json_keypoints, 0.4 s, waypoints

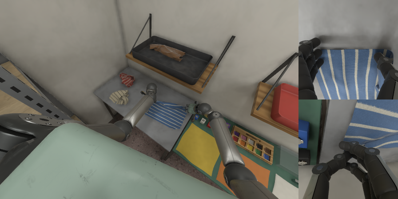R 666 -96 40, 45 24 -86, -22 96 16, 0, tips 0 -3 143, 23 -7 142, 0 9 149, -23 -9 142. L 588 219 19, 2 6 -100, 95 -30 0, 104, tips 0 62 145, 23 -60 147, 0 -60 146, -23 -59 147. Base. Head 23 54. Camera 123 28 814, 53 23 -82, 39 -92 0
{"right": {"points": [611.9, -125.2, 143.3, 667.8, -105.7, 38.4, 663.4, -86.4, 41.6], "thumb": [0.0, -2.6, 142.8], "index": [23.0, -7.4, 141.6], "middle": [0.0, 9.1, 149.2], "ring": [-23.0, -8.9, 142.1]}, "left": {"points": [585.7, 211.0, 138.9, 646.9, 200.1, 19.0, 528.5, 237.0, 19.3], "thumb": [0.0, 61.8, 145.1], "index": [23.0, -60.4, 146.8], "middle": [0.0, -59.9, 146.5], "ring": [-23.0, -59.0, 146.6]}, "base": [0.0, 0.0, 0.000], "head": [0.397, 0.950]}

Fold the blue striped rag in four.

{"right": {"points": [611.4, -124.3, 143.3, 667.8, -105.3, 38.6, 663.3, -85.9, 41.7], "thumb": [0.0, 12.5, 133.8], "index": [23.0, -7.2, 141.2], "middle": [0.0, -9.1, 140.5], "ring": [-23.0, -9.4, 141.0]}, "left": {"points": [579.7, 213.0, 137.8, 641.5, 202.0, 18.0, 522.4, 239.1, 18.1], "thumb": [0.0, 62.2, 144.8], "index": [23.0, -60.2, 146.9], "middle": [0.0, -60.3, 146.4], "ring": [-23.0, -60.0, 146.5]}, "head": [0.395, 0.948]}
